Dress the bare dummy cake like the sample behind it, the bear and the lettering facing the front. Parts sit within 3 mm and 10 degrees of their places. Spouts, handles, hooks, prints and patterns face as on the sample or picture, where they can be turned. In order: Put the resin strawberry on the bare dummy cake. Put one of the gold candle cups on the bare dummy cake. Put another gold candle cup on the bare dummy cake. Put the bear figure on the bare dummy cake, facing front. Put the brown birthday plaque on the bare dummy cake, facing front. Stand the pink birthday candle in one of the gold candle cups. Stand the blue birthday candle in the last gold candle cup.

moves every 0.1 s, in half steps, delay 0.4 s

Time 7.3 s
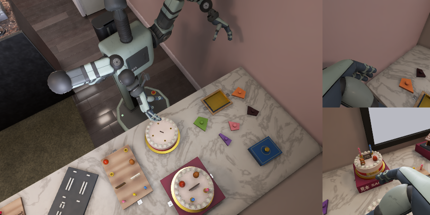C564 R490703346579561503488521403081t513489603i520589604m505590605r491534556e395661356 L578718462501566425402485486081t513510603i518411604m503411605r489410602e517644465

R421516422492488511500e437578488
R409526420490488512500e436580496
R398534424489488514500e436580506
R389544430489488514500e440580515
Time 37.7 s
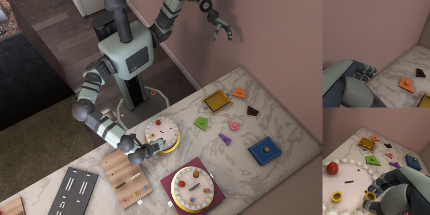C564 R486747323488591539595499531013t512527604i520552605m505551605r492535547e414685338 L578718462501566425402485486081t513510603i518411604m503411605r489410602e517643466

hold
hold
hold
hold
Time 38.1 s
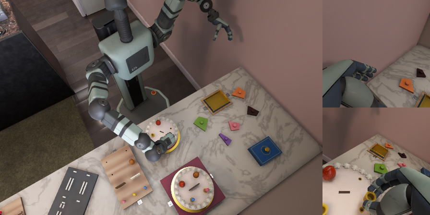C564 R495750329480592535586499551013t512527604i520552605m505551605r492535547e428687340 L578718462501566425402485486081t513510603i518411604m503411605r489410602e517643466

R498500502
hold
R496504501500498498500
R496506499
R496508499503500496500
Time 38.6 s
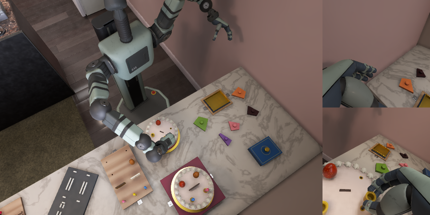C564 R495751329480592535586499551013t512527604i520552605m505551605r492535547e428688340 L578718462501566425402485486081t513510603i518411604m503411605r489410602e517643466

R496508499
R494508499501500496500
R496508499
R498510502
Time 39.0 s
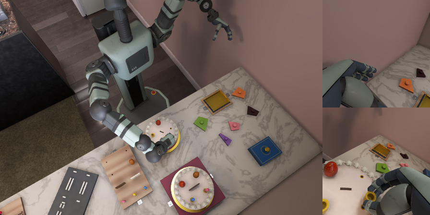C564 R495752328481592535585498552013t512527604i520552605m505551605r492535547e428688340 L578718462501566425402485486081t513510603i518411604m503411605r489410602e517643466

R500510502
R500510502
R498510502
R498512502
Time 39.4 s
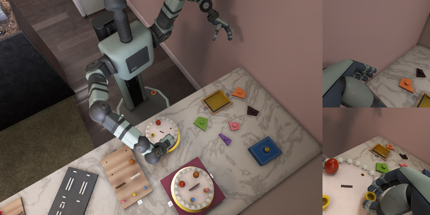C564 R495754328483592536585496552013t512527604i520552605m505551605r492535547e427690339 L578718462501566425402485486081t513510603i518411604m503411605r489410602e517643466

R498512502t500512497i499493498r500501499
R498512502t500514495i499492497m500492497
R498512502t500516495i499491497
R498512502t501517494m500491496
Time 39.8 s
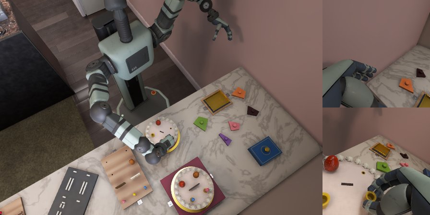C564 R495757328483592536585496552013t513527604i520552605m505551605r492535547e428691339 L578718462501566425402485486081t513510603i518411604m503411605r489410602e517643466

R498512502
R498514502
R498518502
R498500500500500500500
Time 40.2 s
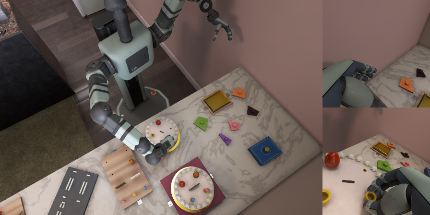C564 R495759328483592536585496552012t512527604i521552605m505551605r492536547e428692338 L578718462501566425402485486081t513510603i518411604m503411605r489410602e517643466

hold
hold
hold
hold
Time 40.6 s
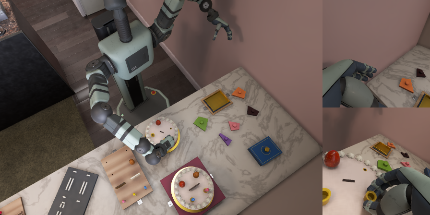C564 R495759328484592536585495552012t512527604i521551605m506551605r492536546e428693338 L578718462501566425402485486081t513510603i518411604m503411605r489410602e517643466

hold
hold
hold
R498502502e508510501
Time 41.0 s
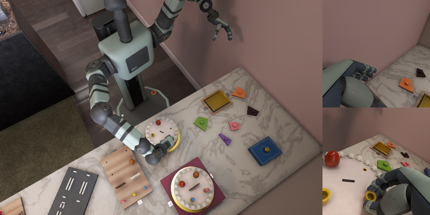C564 R495759328483592536585495552012t512527604i521551605m506551605r492536546e428693338 L578718462501566425402485486081t513510603i518411604m503411605r489410602e517643466

R496502501500502502500t503517494e514516501
Re518518501
Re522518504
Re525518507
Re529518510
Re533518510
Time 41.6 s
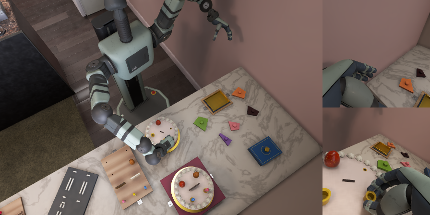C564 R495759328483592536585495552012t512527604i521552605m506552605r492536546e429694338 L578718462501566425402485486081t513510603i518411604m503411605r489410602e517643466

R496502501e537518511
R496502501500498500500e542516516
Re547516519
R495502503500500502500t502515495m499491496e549516521
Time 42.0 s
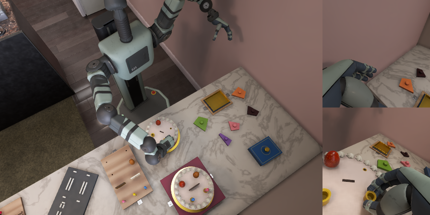C564 R495759328483592536586496551012t512527604i521552605m506552605r492536546e433697339 L578718462501566425402485486081t513510603i518411604m503411605r489410602e517643466

R495500503t501507499i499496499m500496499e536512515
Rt500499500i500501500m501500500e511504506
R496498501m500501500
Ri500501500
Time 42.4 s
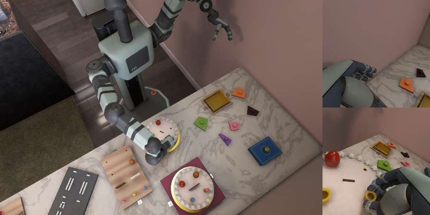C564 R495759328483592536585495552012t512527604i521552605m506552605r492536546e441700341 L578718462501566425402485486081t513510603i518411604m503411605r489410602e517643466

Rt500499500i500501500m500501500
Rt500498500i500501500m500502500
R498488502t500494500i500505500m500507500r500499501
R498474500t500491500i499509500m500511499r500499504e491482496
